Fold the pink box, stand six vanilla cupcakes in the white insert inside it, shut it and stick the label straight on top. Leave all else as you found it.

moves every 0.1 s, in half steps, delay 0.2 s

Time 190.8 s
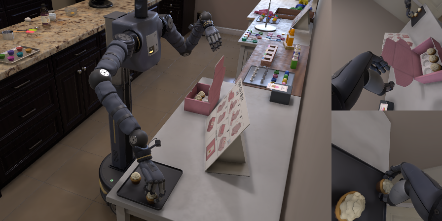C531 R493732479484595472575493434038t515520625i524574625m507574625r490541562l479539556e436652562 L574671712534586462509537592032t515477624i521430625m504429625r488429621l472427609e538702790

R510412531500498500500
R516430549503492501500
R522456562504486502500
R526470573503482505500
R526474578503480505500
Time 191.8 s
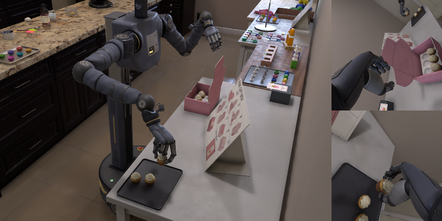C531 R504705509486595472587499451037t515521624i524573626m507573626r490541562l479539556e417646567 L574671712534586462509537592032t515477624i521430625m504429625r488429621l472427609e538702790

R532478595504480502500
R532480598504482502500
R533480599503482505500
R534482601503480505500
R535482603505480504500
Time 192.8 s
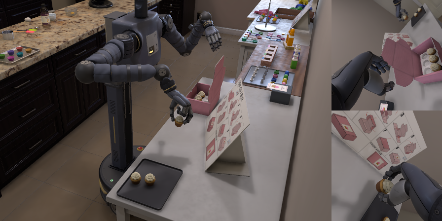C531 R522695562489596474599507485037t515521624i524573626m507573626r490541562l479539556e425645564 L574671712534586462509537592032t515477624i521430625m504429625r488429621l472427609e538702790

R532490602503482505500
R534490601505482504500
R535490598505482504500e578488490
R534492597504482502500e581484495
R531496596503482501500e582484499
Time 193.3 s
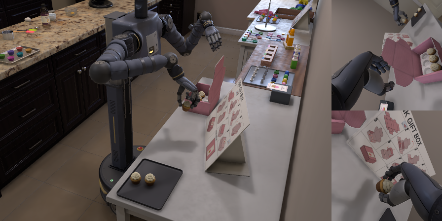C531 R530692587490596474599511501037t515521624i524573626m507573626r490541562l479539556e439643561 L574671712534586462509537592032t515477624i521430625m504429625r488429621l472427609e538702790

R532506598501482494500
R530518599499480491500
R529526602500480488500
R531528601500482488500
R531532601500482488500e596518526
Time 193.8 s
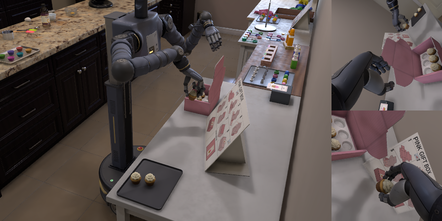C531 R539693616498596473598508520037t515521624i524573626m507573626r490541562l479539556e467642562 L574671712534586462509537592032t515477624i521430625m504429625r488429621l472427609e538702790

R530536599500482488500e594520531
R527538594500482488500
R527538587500482488500
R525542579501482490500
R526546566499484491500
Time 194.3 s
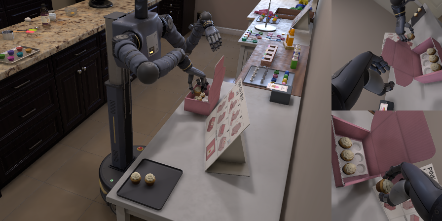C531 R548703642512596474593498536037t515521624i524573626m507573626r490541562l479539556e491649571 L574671712534586462509537592032t515477624i521430625m504429625r488429621l472427609e538702790

R538558543500490493500
R546572521e525540525
R534584505
R517586497
R504570495
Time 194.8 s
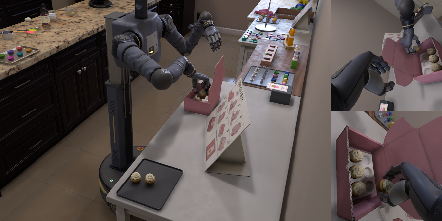C531 R557716654520595475589493544037t515521624i524573626m507573626r490541562l479539556e501659579 L574671712534586462509537592032t515477624i521430625m504429625r488429621l472427609e538702790

R501546497
R499522498
hold
hold
hold
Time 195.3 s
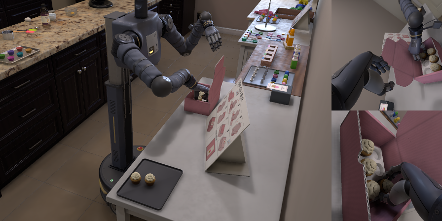C531 R559732654520595475589493544036t514521624i524573626m507573626r490541562l479539556e500668581 L574671712534586462509537592032t515477624i521430625m504429625r488429621l472427609e538702790

hold
Rt500501500i500499500
Rt500499500i500501500m500501500
Rt500497500i500502500m500503500
Rt500496500i500504500m500504500
Rt500495500i500504500m500504500
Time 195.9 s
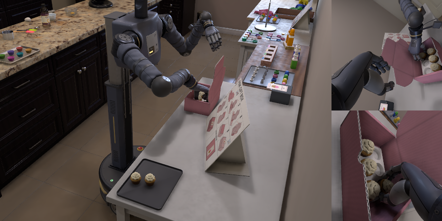C531 R559732654520595475589493544038t514521624i524574626m507574626r490541562l479539556e500668581 L574671712534586462509538592032t515477624i521430625m504429625r488429621l472427609e538702790

Rt500495500m500503500
hold
Rt501496500i500501500
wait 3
R500496500t501498501
R500468500
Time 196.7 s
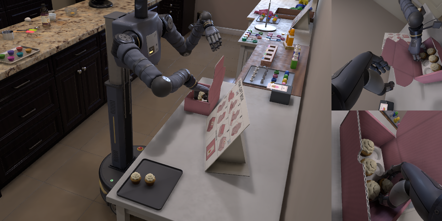C531 R559732654520595475589493544048t514515624i524579626m507579626r490541562l479539556e500668581 L574671712534586462509537592032t515477624i521430625m504429625r488429621l472427609e538702790

R496436500t500501501r500500501l500500501e506456491
R480414498t500502500r500500502l500500502
R463410490499500503500
R453434473500510512500r500500502l500500502
R448462454503522520500
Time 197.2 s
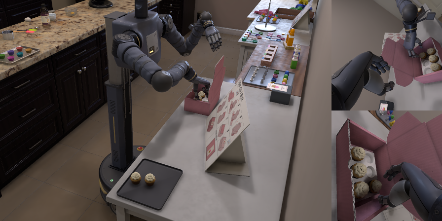C531 R556718654520595476589493544048t515515625i524579626m507579626r490541563l479539557e500661579 L574671712534586462509538592032t515477624i521430625m504429625r488429621l472427609e538702790

R448480438503530524500e460468468
R445484430503530524500r500499501l500500501
R443484422503530524500
R443486418503530524500
R442490413504530526500
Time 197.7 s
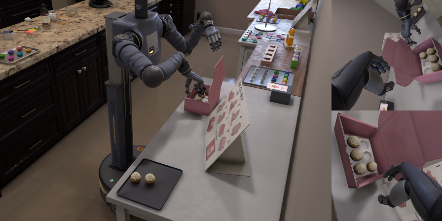C531 R541709639497597476597508524048t515515624i524579626m507579626r490541565l478539559e490651571 L574671712534586462509538592032t515477624i521430625m504429625r488429621l472427609e538702790

R444492412503528524500e414476471
R450492411502528522500
R455494411499530517500t500498500i500501500m500501500
R460500405495532508500
R464504400491532501500
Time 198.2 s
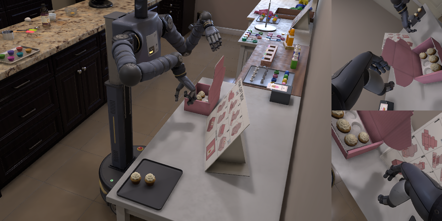C531 R526706616472594483596528498048t515515624i524579626m507579626r490540566l478539559e467646562 L574671712534586462509538592032t515477624i521430625m504429625r488429621l472427609e538702790

R467504396488532496500
R468504395487534494500
R468506395487534494500
R470506394487534494500
R472506393487534494500
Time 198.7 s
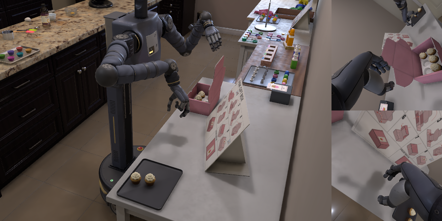C531 R516707589468594485591526467050t515514624i524579626m507580626r490540566l478539559e443647561 L574671712534586462509538592032t515477624i521430625m504429625r488429621l472427609e538702790

R472506393487534494500
R471508391487534494500
R471508391487534494500t500498500i500502500m500502500
R472508393487534494500
R472508393487534494500
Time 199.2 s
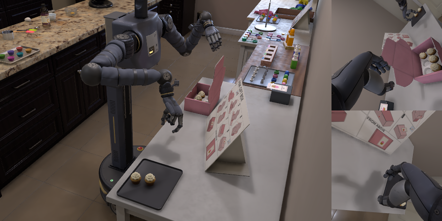C531 R508709560469594485577516438051t515514624i524579626m507580626r490540566l478539559e428647564 L574671712534586462509538592032t515477624i521430625m504429625r488429621l472427609e538702790

R472510393487534494500
R473510395487534494500
R472512397487534494500
R469512399487534494500i499501500m500501500
R468512402487532494500
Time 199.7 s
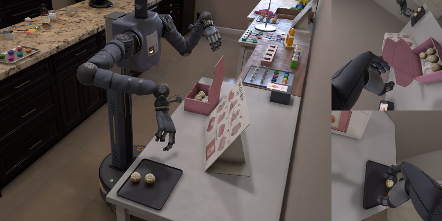C531 R501711531469594484553504416054t515512624i524581626m507581626r490540566l478539559e423647565 L574671712534586462509537592032t515477624i521430625m504429625r488429621l472427609e538702790

R470516406490530495500i500501500e517498494
R469532411492522495500e519500493
R469542423493514497500e516504492
R480532456
R495510484
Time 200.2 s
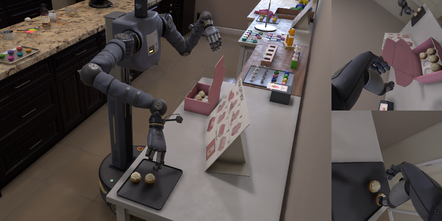C531 R492717506469594485530494405055t515512624i524582626m507582626r490540566l478539559e427648564 L574671712534586462509538592032t515477624i521430625m504429625r488429621l472427609e537702790

R501500502
hold
R499504503
R500524504
R501542509
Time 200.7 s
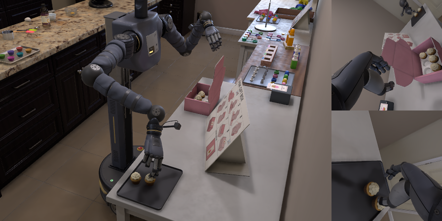C531 R491720502469594484528493404055t515512624i524582626m507582626r490540566l478539559e428648563 L574671712534586462509537592032t515477624i521430625m504429625r488429621l472427609e538702790

R502550508
R502546503t500504500i500496500m499495500
R500534500t500512500i500488500m499488500
R500520500i500488500m500488500
R498510501t501504499i500498499m500498499l501500499
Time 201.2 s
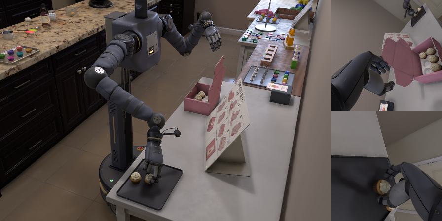C531 R491731503469594484529493404046t515516625i524578626m506577626r490540566l478539559e432651563 L574671712534586462509537592032t515477624i521430625m504429625r488429621l472427609e538702790

Rt501502499i499500499m500501499r500500498l501500498
Rr500500497
Rm500498500l500500498
Rt500502500i500498500r500501498
hold
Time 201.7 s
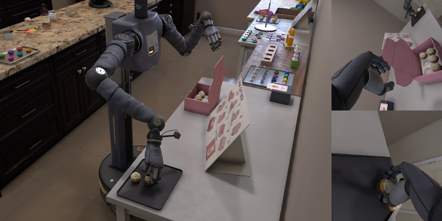C531 R491733503469594484529493404039t515520624i524575625m506574625r490541563l479539557e432651563 L574671712534586462509537592032t515477624i521430625m504429625r488429621l472427609e538702790

Rl500500499
hold
R499494498t500503500
R499468498
R501438502
R507416515500498500500
R512412530501496502500
R520432549504488502500
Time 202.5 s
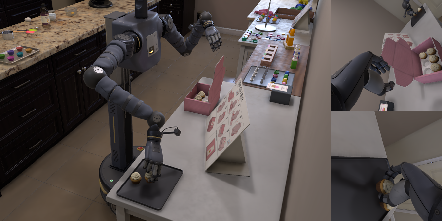C531 R491726503469594484529493404039t515520624i524574625m506574625r490541562l478539556e430650563 L574671712534586462509537592032t515477624i521430625m504429625r488429621l472427609e538702790

R527456563504478502500
R531468573506472501500
R532470579507470503500
R532472583507470503500
R534474587507472503500
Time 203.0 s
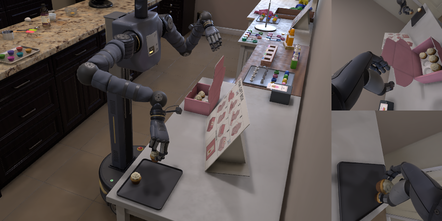C531 R498709519471594481545496411038t515520624i524574625m506574625r490541562l478539556e422647565 L574671712534586462509537592032t515477624i521430625m504429625r488429621l472427609e538702790

R537474590507472503500
R539476594507470503500
R540476595507470503500
R540478600508470505500
R541478601507470503500e536492490 Le500498500
